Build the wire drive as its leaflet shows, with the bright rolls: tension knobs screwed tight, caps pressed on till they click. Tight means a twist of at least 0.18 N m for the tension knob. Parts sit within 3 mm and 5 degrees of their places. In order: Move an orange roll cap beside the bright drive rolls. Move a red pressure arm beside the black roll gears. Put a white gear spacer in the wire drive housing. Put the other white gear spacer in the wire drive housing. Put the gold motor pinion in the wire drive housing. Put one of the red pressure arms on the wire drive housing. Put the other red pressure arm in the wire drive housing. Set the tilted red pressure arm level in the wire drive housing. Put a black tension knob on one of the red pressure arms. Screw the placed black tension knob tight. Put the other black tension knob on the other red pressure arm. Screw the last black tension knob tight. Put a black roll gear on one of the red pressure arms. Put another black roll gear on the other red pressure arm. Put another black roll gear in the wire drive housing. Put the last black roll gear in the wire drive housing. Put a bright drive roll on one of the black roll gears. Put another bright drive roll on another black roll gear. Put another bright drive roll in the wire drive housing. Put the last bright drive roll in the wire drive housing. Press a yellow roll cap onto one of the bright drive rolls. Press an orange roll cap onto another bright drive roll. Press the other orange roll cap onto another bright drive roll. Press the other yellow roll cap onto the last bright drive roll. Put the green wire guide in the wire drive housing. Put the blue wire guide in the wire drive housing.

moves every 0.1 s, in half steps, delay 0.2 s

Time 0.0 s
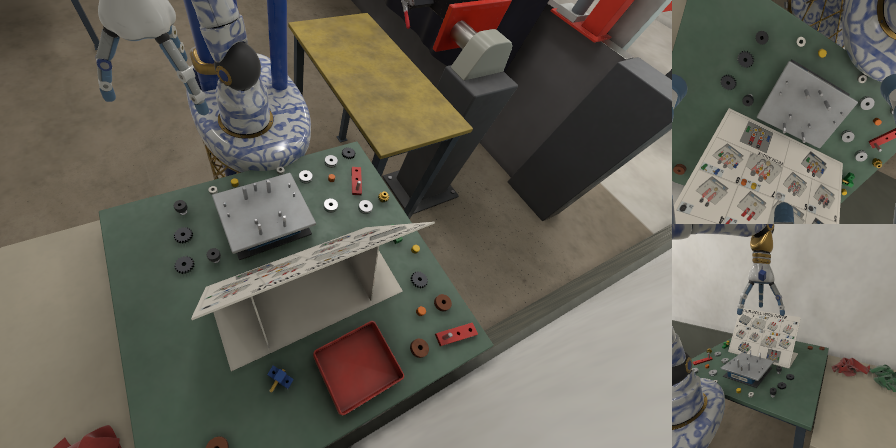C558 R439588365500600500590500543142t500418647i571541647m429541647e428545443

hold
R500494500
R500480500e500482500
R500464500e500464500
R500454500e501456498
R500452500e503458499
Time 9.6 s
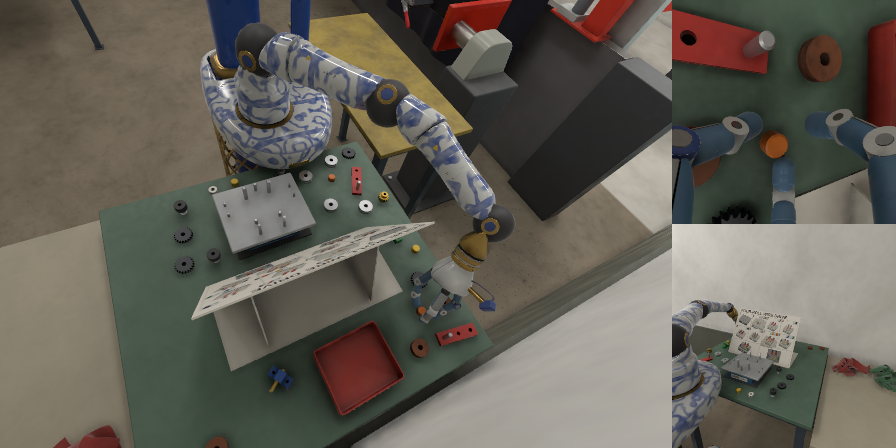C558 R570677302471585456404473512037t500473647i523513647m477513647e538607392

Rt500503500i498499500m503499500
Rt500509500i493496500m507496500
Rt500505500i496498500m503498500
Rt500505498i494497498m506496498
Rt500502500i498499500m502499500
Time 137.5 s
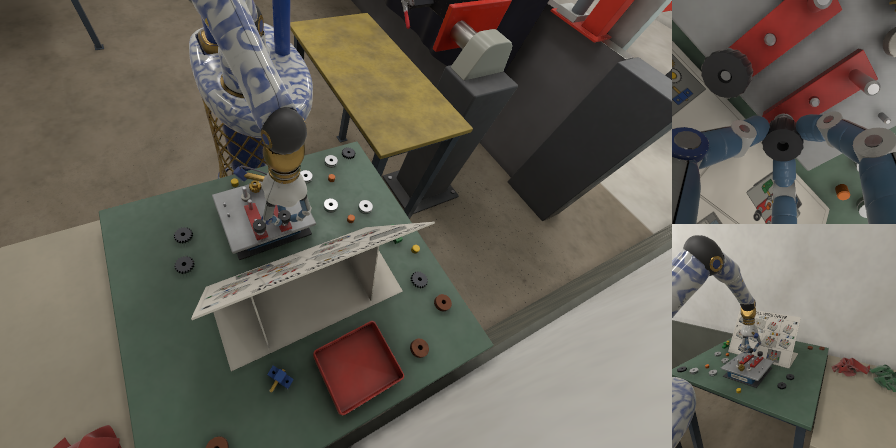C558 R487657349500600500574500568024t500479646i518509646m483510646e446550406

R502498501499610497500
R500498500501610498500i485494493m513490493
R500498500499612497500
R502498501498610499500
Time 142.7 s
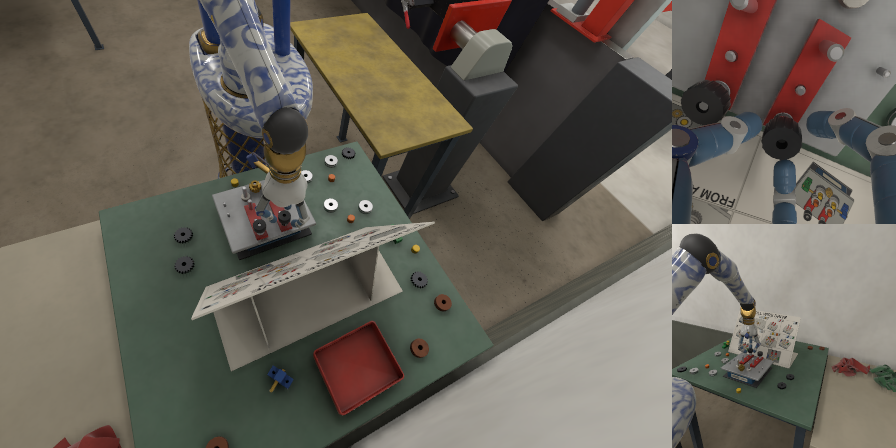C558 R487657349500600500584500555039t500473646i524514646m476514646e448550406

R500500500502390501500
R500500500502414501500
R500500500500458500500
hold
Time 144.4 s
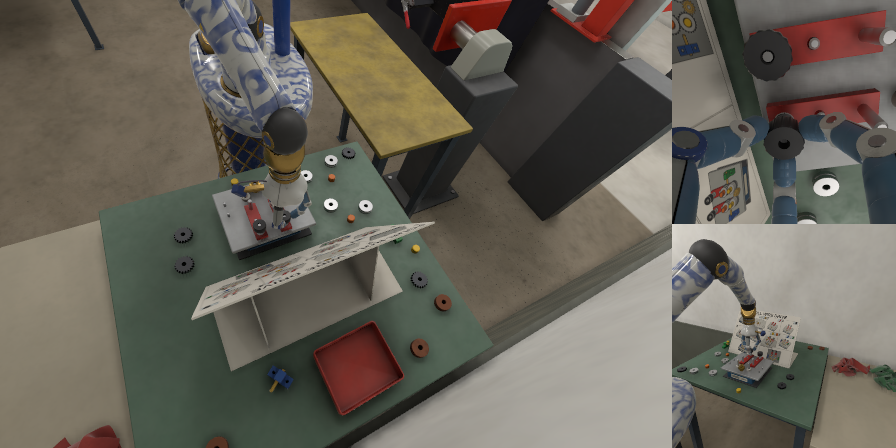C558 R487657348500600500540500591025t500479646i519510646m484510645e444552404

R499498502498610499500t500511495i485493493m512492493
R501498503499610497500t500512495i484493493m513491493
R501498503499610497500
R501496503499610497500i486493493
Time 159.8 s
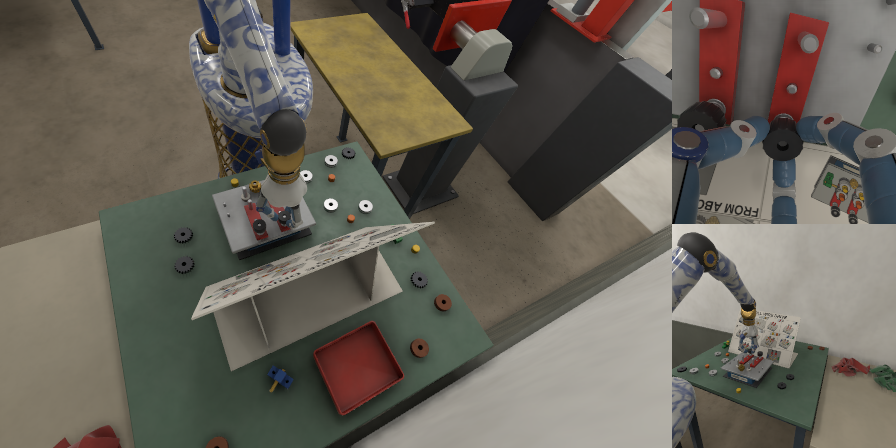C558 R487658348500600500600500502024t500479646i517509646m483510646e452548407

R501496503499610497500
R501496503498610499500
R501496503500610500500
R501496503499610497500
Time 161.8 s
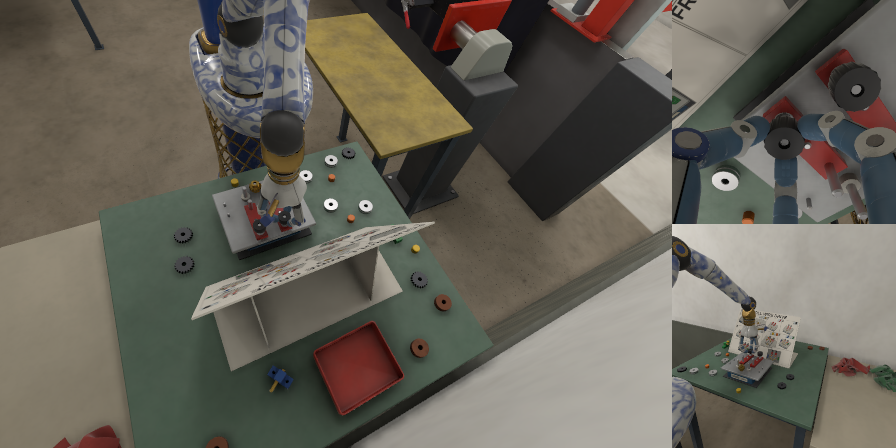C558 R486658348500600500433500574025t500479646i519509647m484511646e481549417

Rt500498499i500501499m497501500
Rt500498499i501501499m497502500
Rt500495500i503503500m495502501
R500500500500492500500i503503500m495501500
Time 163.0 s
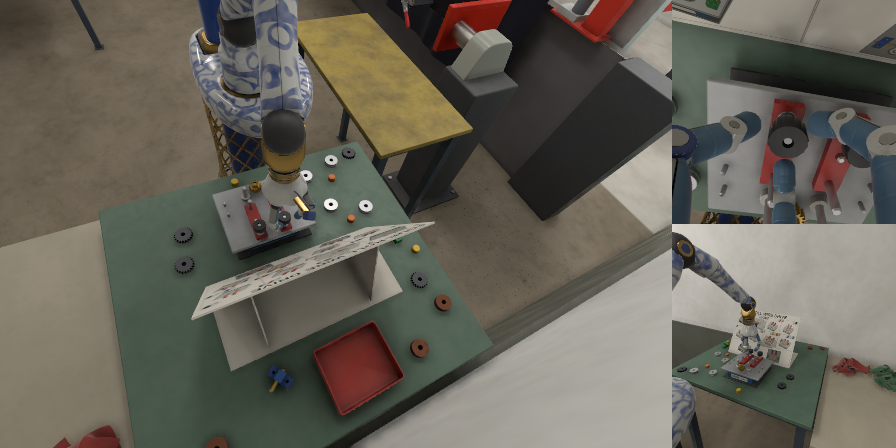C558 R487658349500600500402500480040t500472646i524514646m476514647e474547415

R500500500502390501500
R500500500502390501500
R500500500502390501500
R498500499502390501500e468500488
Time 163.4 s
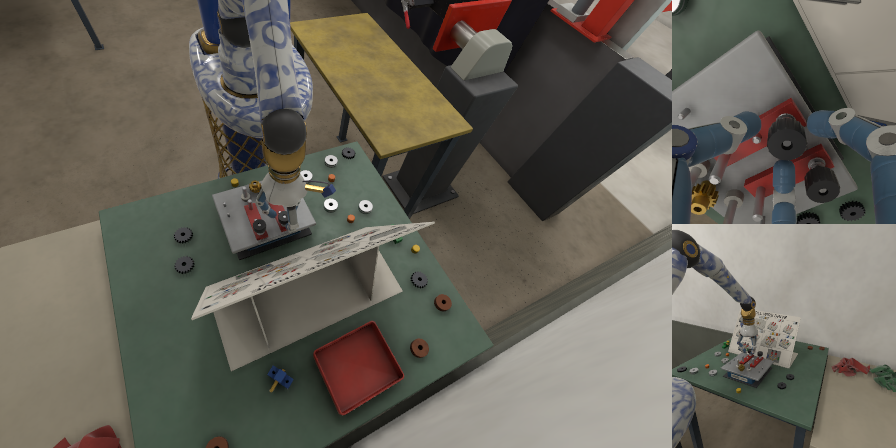C558 R487658349500600500449500414040t500472646i524514646m476514647e469546414

R498500499501390503500
R500500500500390500500
R500500500502390501500
R498500499501390503500
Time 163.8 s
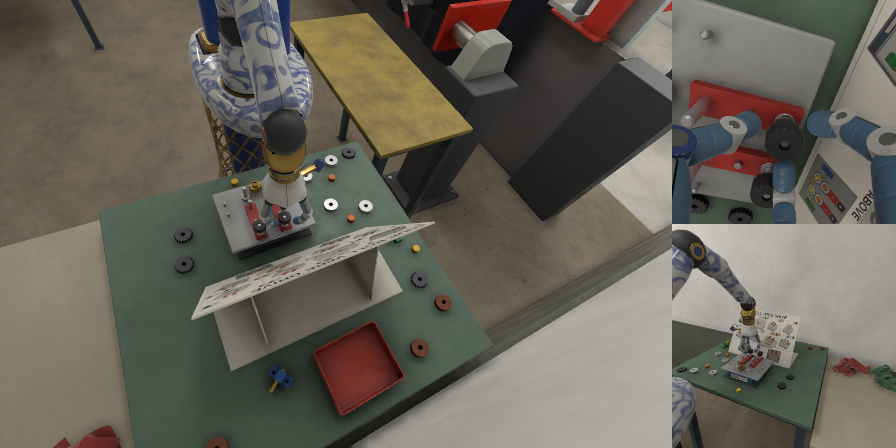C558 R487658349500600500528500404040t500472646i524514646m476514647e463546411

R500500500501390503500
R500500500502390501500
R500500500502390501500
R500500500502390501500
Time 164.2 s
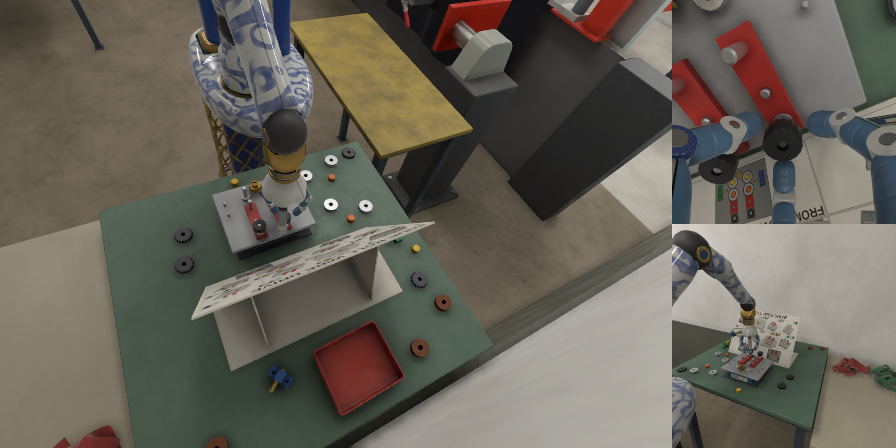C558 R487658349500600500590500456040t500472646i524514646m476514647e457547409

R500500500502390501500e466512487
R500500500501392503500
R498500499501392503500
R500502500502390501500
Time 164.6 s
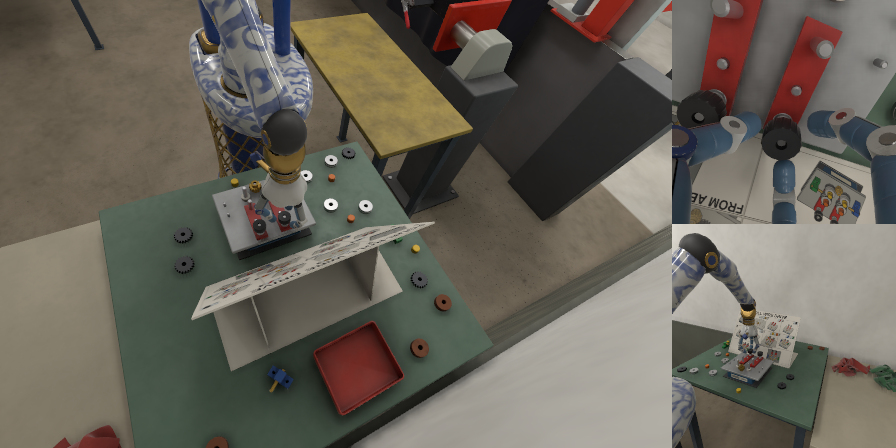C558 R487658349500600500593500537040t500472646i524514646m476514647e451549407

R500500500502390501500
R500500500502398501500
R500500500500436500500
R500500500500476500500
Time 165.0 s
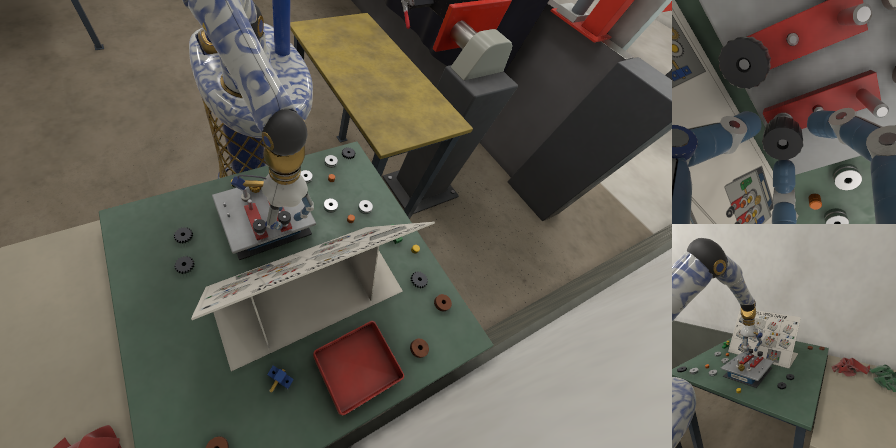C558 R487658349500600500537500593040t500472646i524514646m476514647e444552404

hold
Rt500502500i498499500m502498500
Rt500504500i496498500m504497500
hold
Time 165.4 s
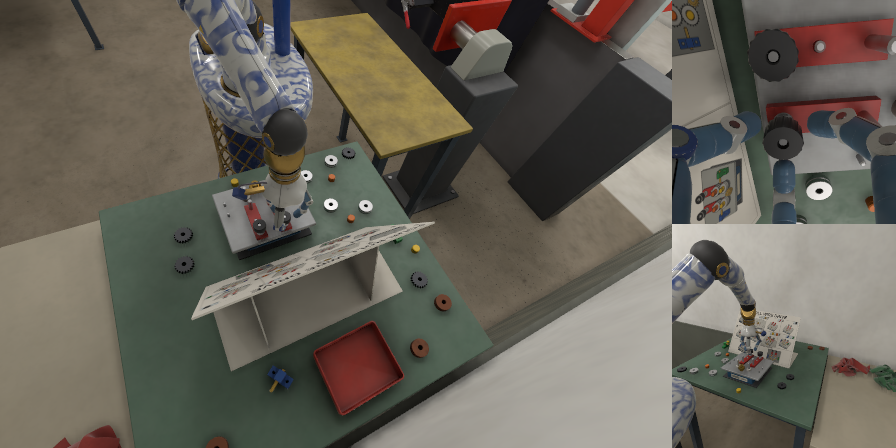C558 R487658349500600500518500598040t500472646i524514646m476514647e442553403

Rt500504500i496498500m505498500
Rt500504500i496498500m505498500
Rt500504500i496498500m505498500
Rt500499500i496498500m505497500
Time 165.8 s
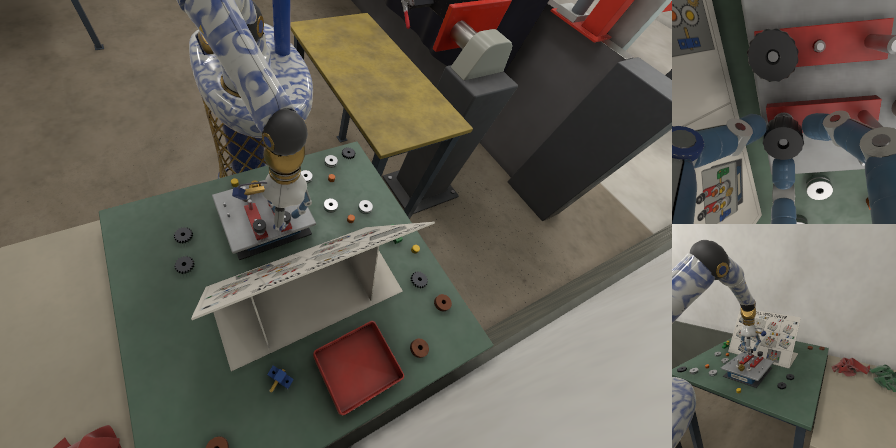C558 R487658349500600500519500598030t500477646i520512646m481511647e442553403

Rt500504498i495497497m506496497
Rt500513495i485491492m515491491
Rt500521490i477486485m524486484
R500500500500508500500t500521490i475485484m525486483
R499500502500546500500
R499498502498588499500t500520490
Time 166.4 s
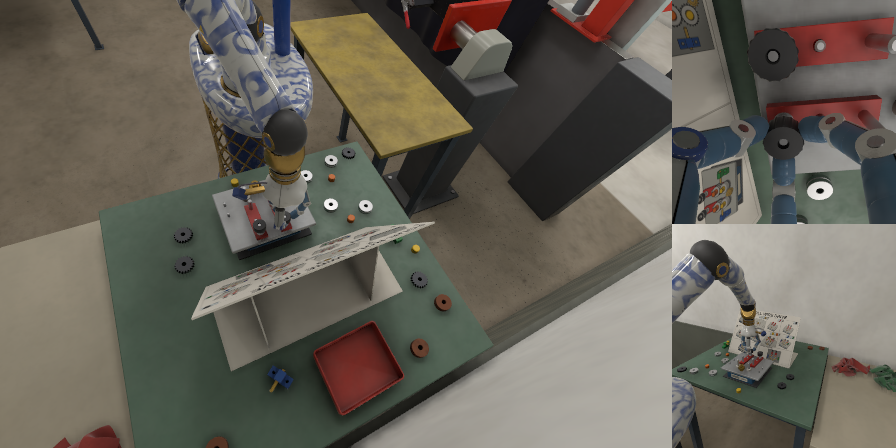C558 R487658349500600500519500598024t500479646i517510646m484509646e442553403

R499498502498608499500m524485484
R499498502499612497500i475487485
R499498502499612497500
R498498503498612499500
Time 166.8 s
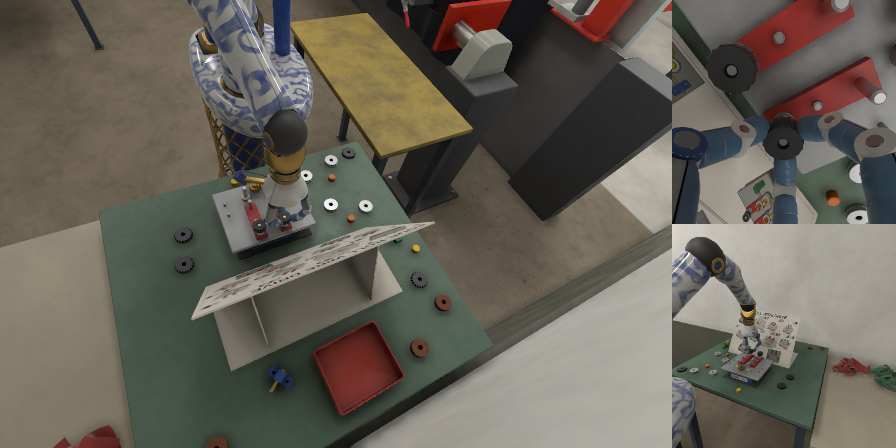C558 R487658348500600500574500567023t500479646i518509646m485510646e448550406

R498498503498612499500
R498498503499612497500e521492508
R500498504499612497500
R500498504501612498500
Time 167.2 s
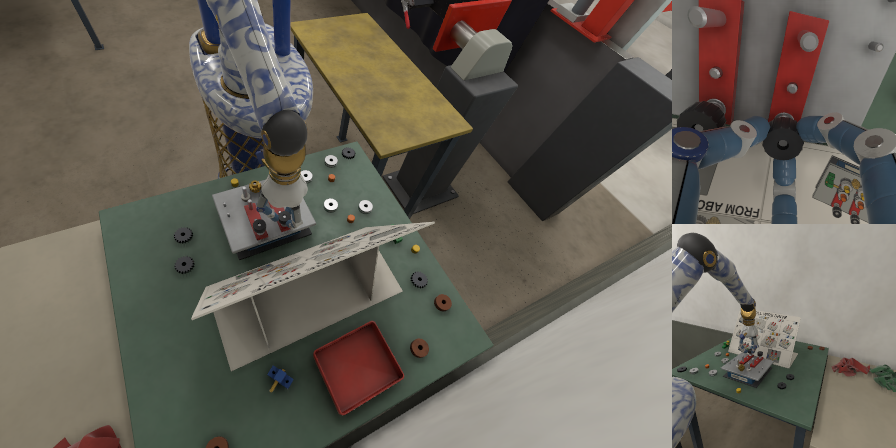C558 R487658348500600500600500491023t500480646i517509646m484510646e454548408

R500496504501610498500m524484483
R500496504498610499500
R501496505498612499500
R502496504499612497500
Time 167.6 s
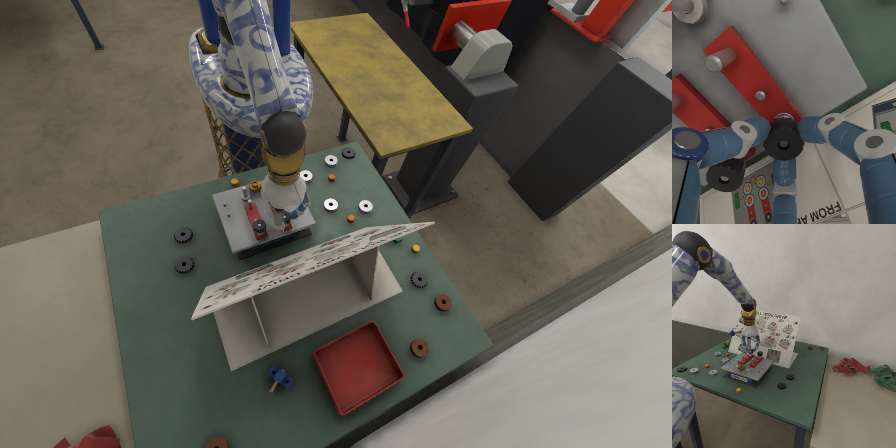C558 R486658348500600500560500420023t500480646i517510646m484510646e460547410

R502496504499612497500
R502496504498612499500
R502496504500612500500
R502496504499612497500
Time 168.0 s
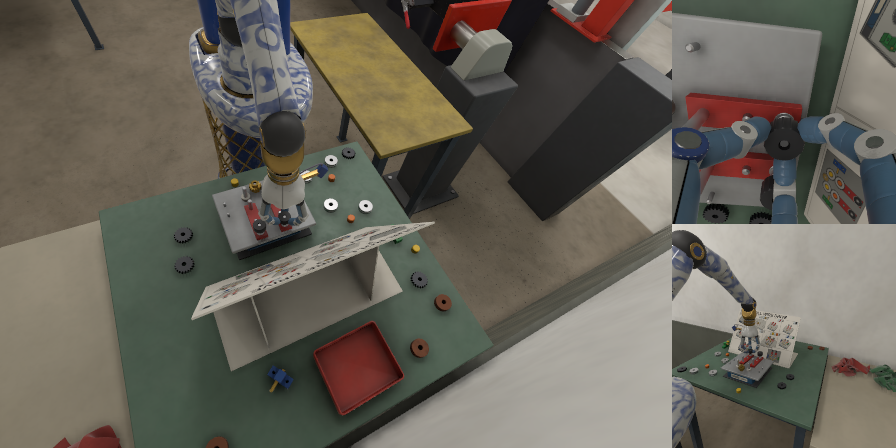C558 R486658348500600500492500400023t500480646i517510646m484510646e464546412

R502496504499612497500
R502496504500610500500
R503498502500610500500
R503496502498610499500i474486484m523482483
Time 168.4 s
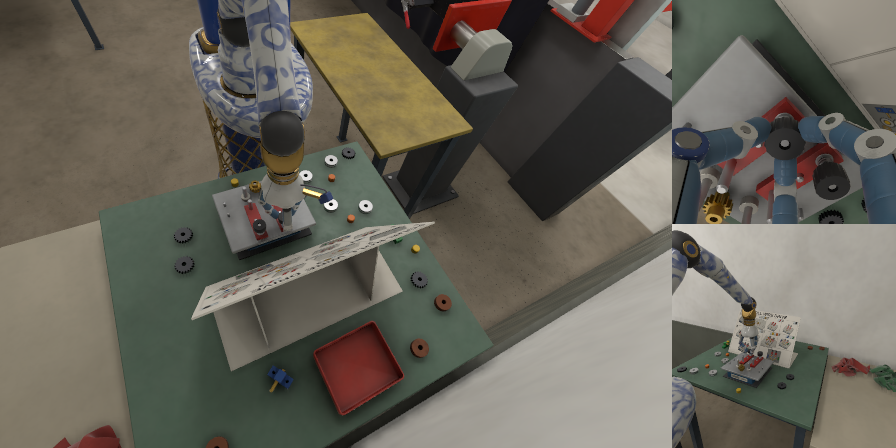C558 R486658348501600500421500439023t500481646i517510646m484511646e470547414

R502496504498600499500
R502498504500586500500
R502496504501574498500
R503496502501568498500
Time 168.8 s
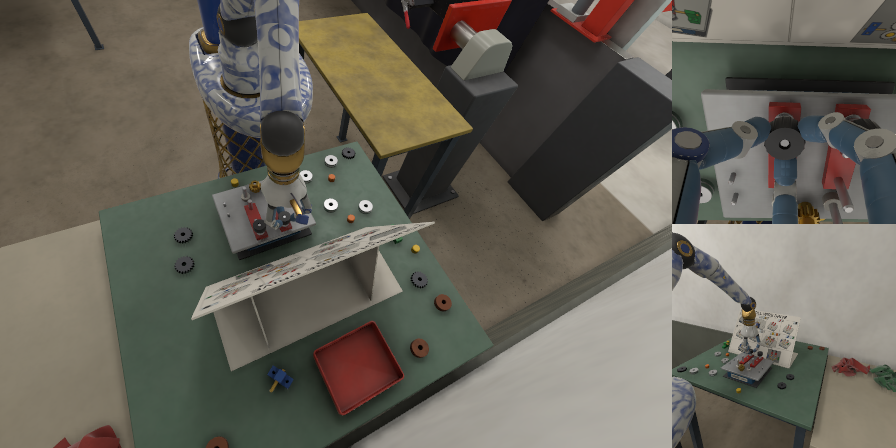C558 R486658348500600500402500521023t500480646i518510646m485510646e478548416

R503498502500560500500
R503496502500554500500i473489483
R502496501500546500500i472490483m520480484
R502496501500540500500
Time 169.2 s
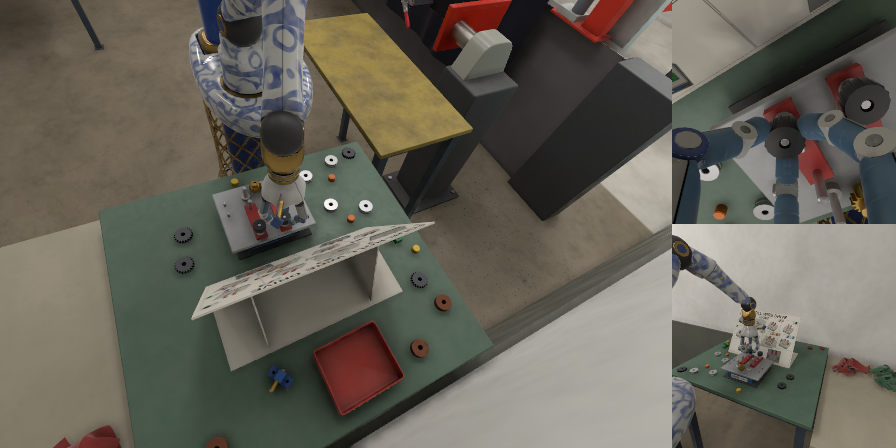C558 R486658349500600500420500560023t500480646i519508646m486511646e480548416

R501496503500534500500i470491482m518479484
R501496503501526498500i470492483
R499498502501520498500
R499498502500516500500i469494483m517478485
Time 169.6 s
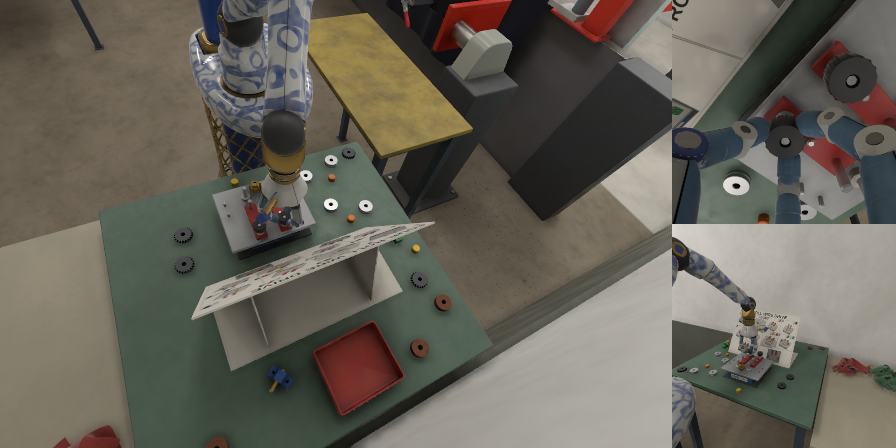C558 R487658349500600500443500582023t500480646i521507646m488512646e483549417

R499496502500510500500
Ri468495483m516477485
hold
Ri467496482m516476485
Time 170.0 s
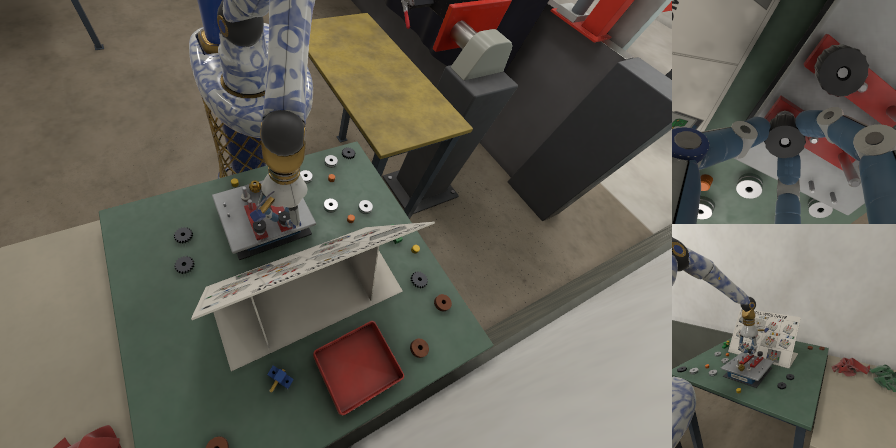C558 R487658348500600500450500587023t500480646i520507646m488512646e484549417

Rt501514493i475493486m515484488
Rt500505498i491499497m504494497
Rt500499500i501500500m500501500
Rt500499500i501501500m499501500
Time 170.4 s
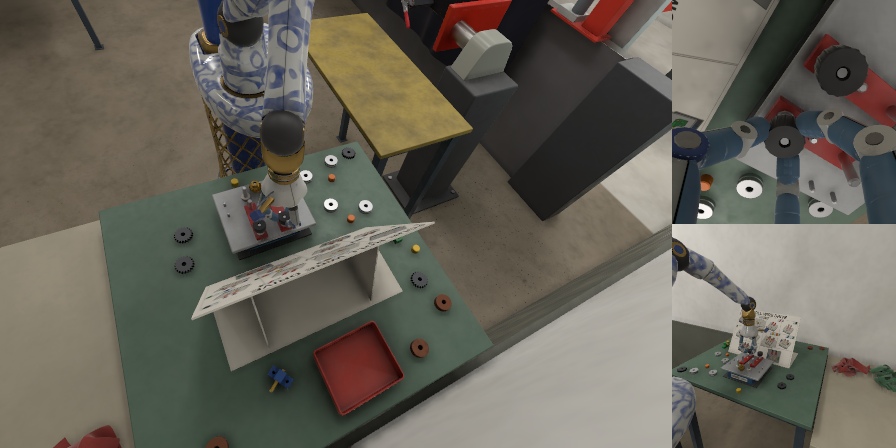C558 R487658349500600500450500587023t500480646i520507646m487511646e483549417

Rt500499500i501502500m498501500
Rt500499500i501502500m498501500
R500500500t500498500i502502500m497501500
Rt500498499
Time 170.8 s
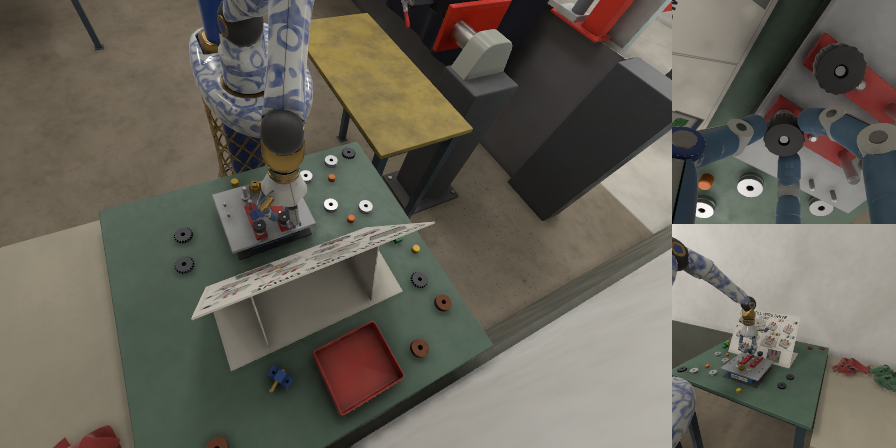C558 R487658349500600500451500587030t500476646i524508647m485514646e483549418

Ri501501500
Ri499502500m496500500
R500498500t500500501i498503500m495500501
R500488500t500499501
R500474500t500496501i502504500m494501501
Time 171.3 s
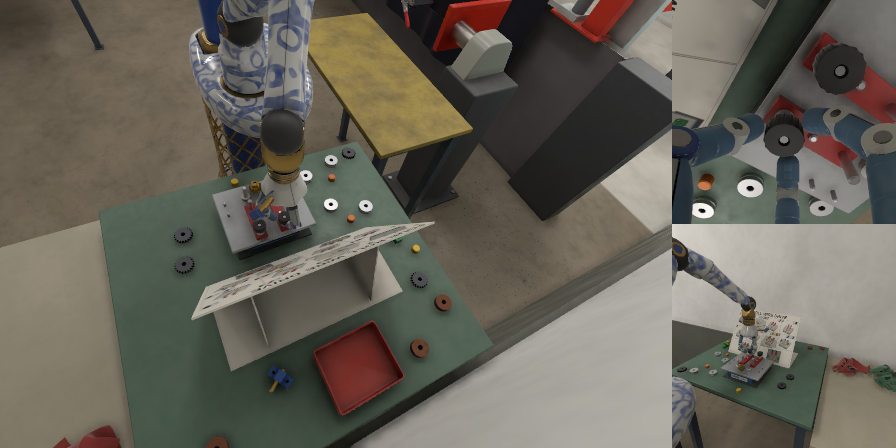C558 R487658349500600500451500587033t500475645i524510647m482514646e483549418

R499456502t500491500i507506500m491504500
R493448500
R471460497
R449480496
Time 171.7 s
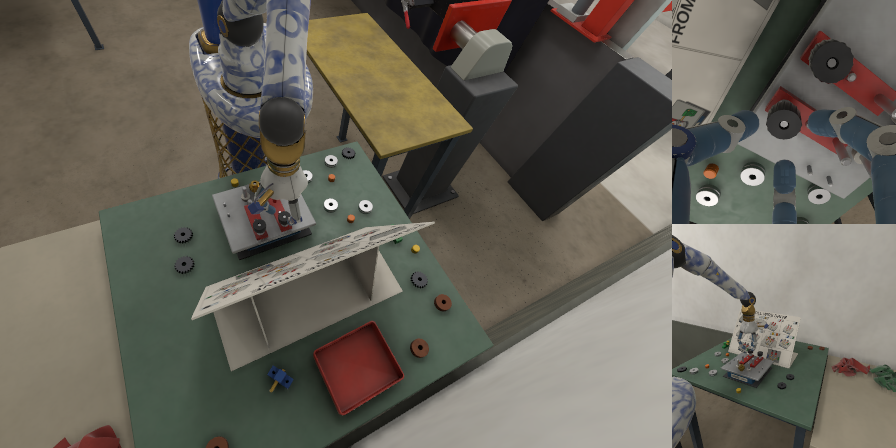C558 R487651349500600500451501587046t500469647i527515647m474516647e482547420

R421502496502498501500m499500500
R402514494502494501500
R394522491500494500500e454502476
R394528491500494500500
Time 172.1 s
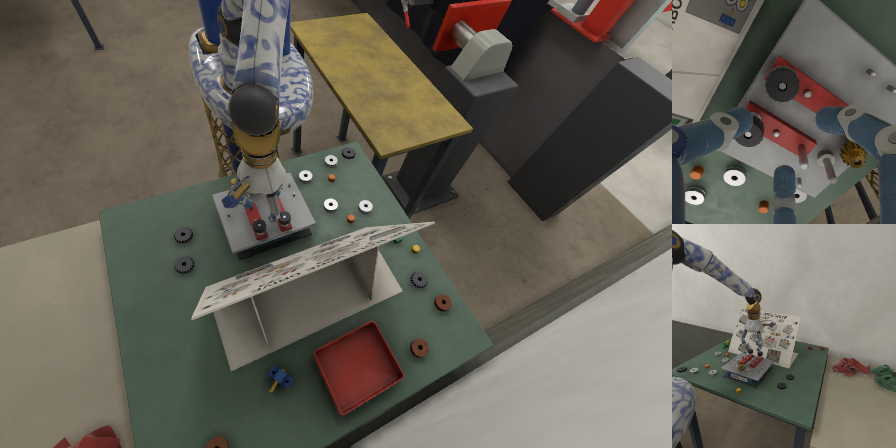C558 R473648348500600500450500587053t500466646i530517647m470517647e478544420

R393532493500494500500
R395534494499494502500
R397538493499494502500
R400538493499494502500
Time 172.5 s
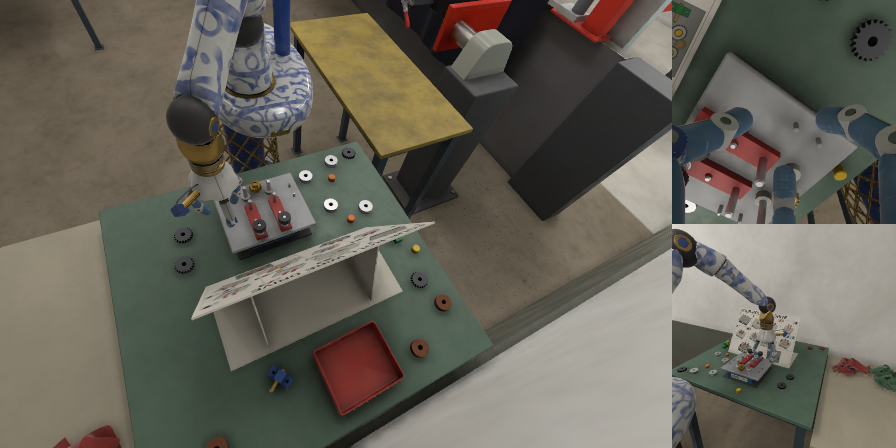C558 R450655346501600500446500584053t500466646i530517647m470517647e468546414

R413538494
R430534494499498502500
R454526496
R475518499
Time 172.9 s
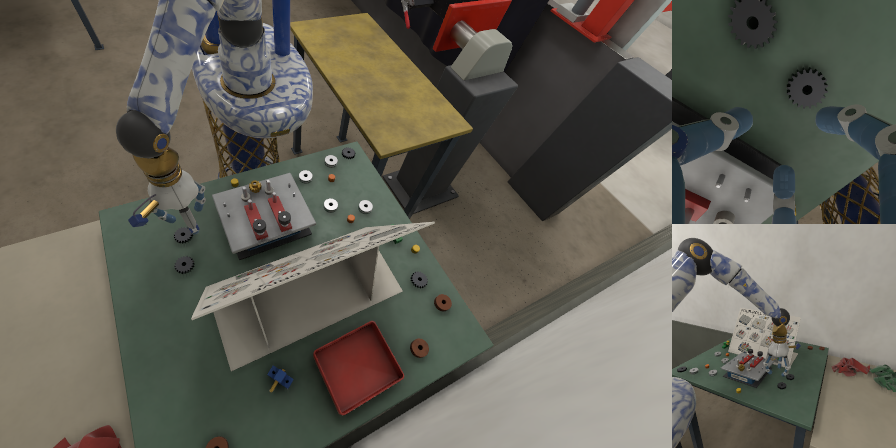C558 R430663345500600500443500582053t500466646i530517647m470517647e459551406

R491510499
hold
hold
hold
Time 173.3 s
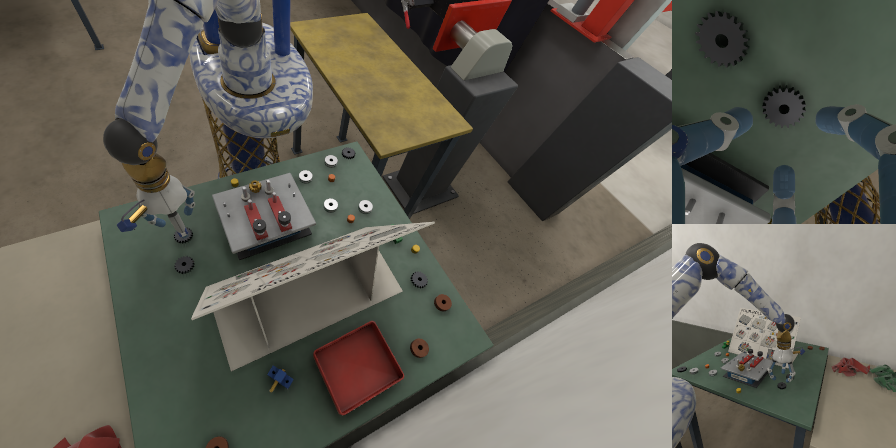C558 R425667345500600500443500582053t500466646i530517647m470517647e456553403

hold
R498512499
R498524499
R497536498
R497542498
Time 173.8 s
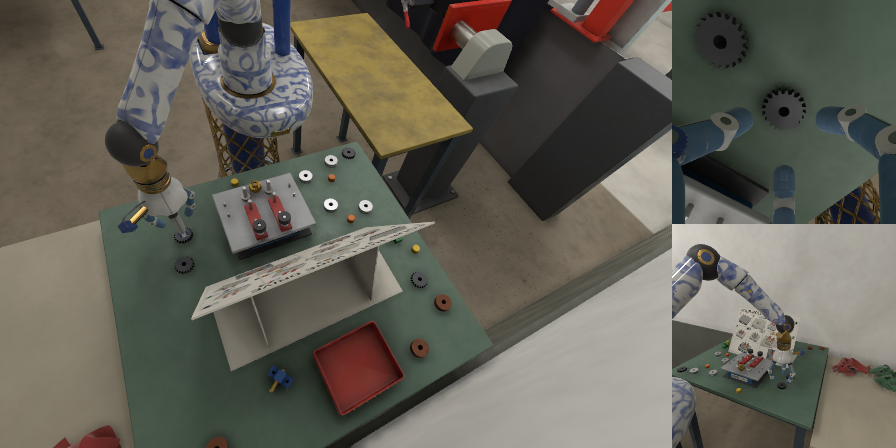C558 R425669344500600500443500582053t500466646i530517647m470517647e456555402

R498540499
R500530500t500502500i497498500m502498500
R500520500t500508500i495497500m504497500
R500514500t500504500m504497500
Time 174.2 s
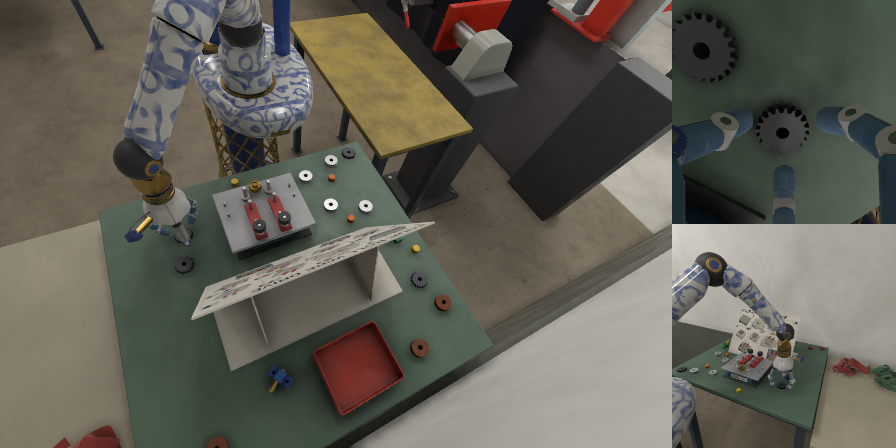C558 R424677344500600500443500582053t500466646i530517647m470517647e455558398

Rt500504500i495497500m505498500
Rt500504500i495497500m504498500
Rm504498500
Rm504498500
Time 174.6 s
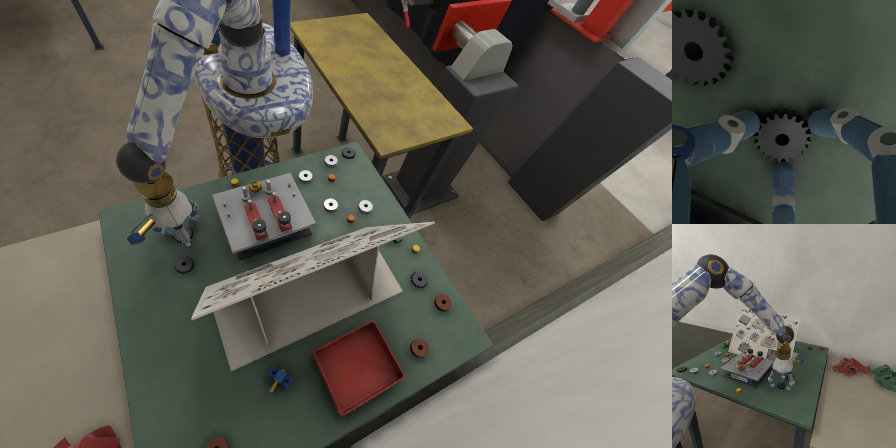C558 R424679345500600500443500582042t500471646i525514647m474515646e455560397

Rt500503499i495497498m505498499
Rt500507497i489493495m509495496
Rt500511495i485491493m513493494
hold
R500500500i487492494
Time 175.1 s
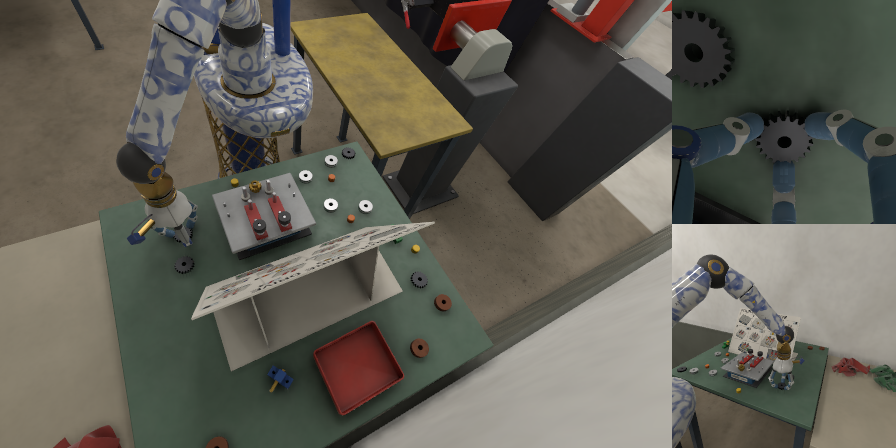C558 R424679344500600500443500582035t500475646i522513646m478513646e455560397

R500490500
R503476502500496500500
R517458507500482500500
R530444513500466500500
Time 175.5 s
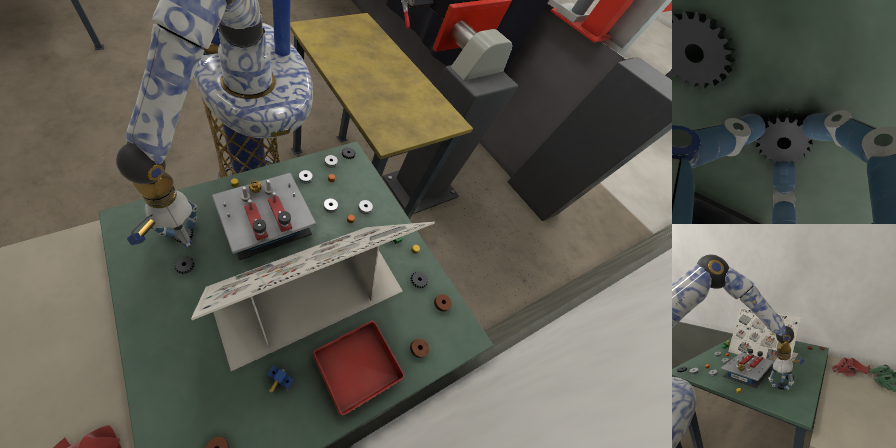C558 R425678344500600500443500582033t500476645i521512646m478513645e455558398

R546440517501448498500
R558442520501432498500
R566448522502424501500
R567450525502422501500m511492495
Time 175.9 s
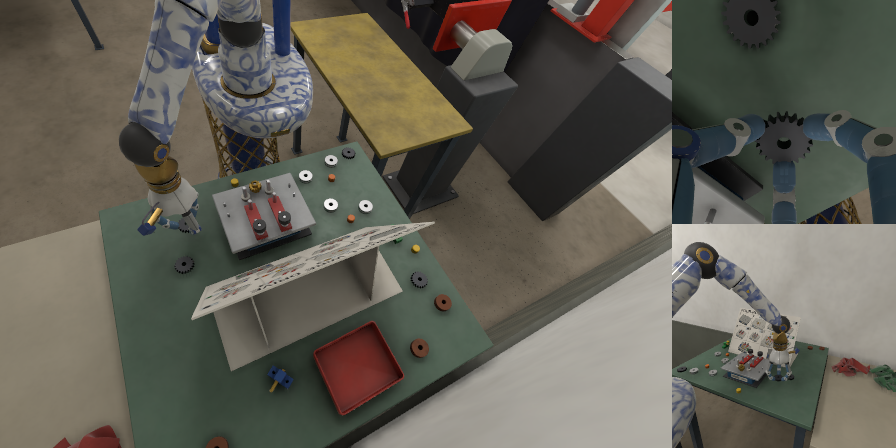C558 R432666347500600500421501561033t500476645i521512646m478513645e457549407

R569452524502422501500
R572456523500424500500
R574462524500426500500
R569468524502428501500
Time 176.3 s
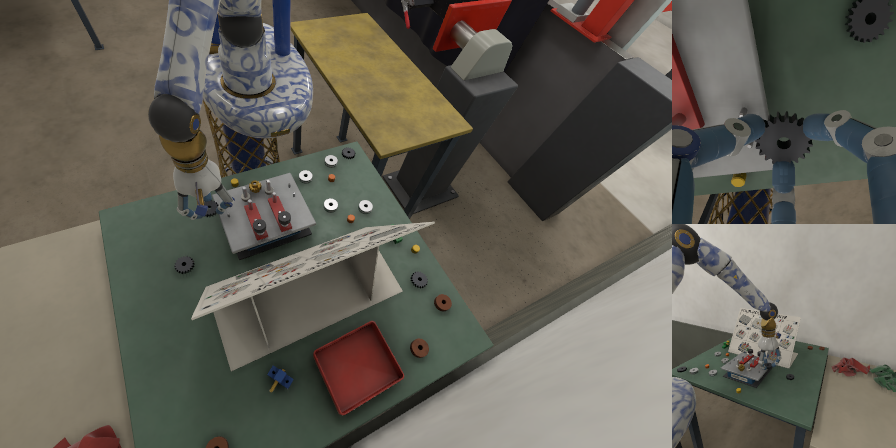C558 R445656351500600500401500514033t500476645i521512646m478512645e459543416

R563482523503440499500
R553494520503456499500
R535506511500474500500
R518514506500488500500
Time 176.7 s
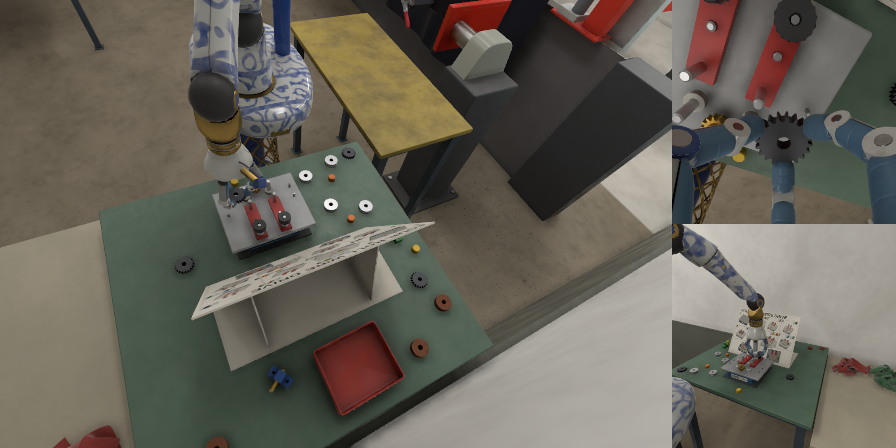C558 R460650357500600500407500463033t500475645i521512646m478512645e460538423

R506512501
R503504499501500498500i488491494
hold
hold
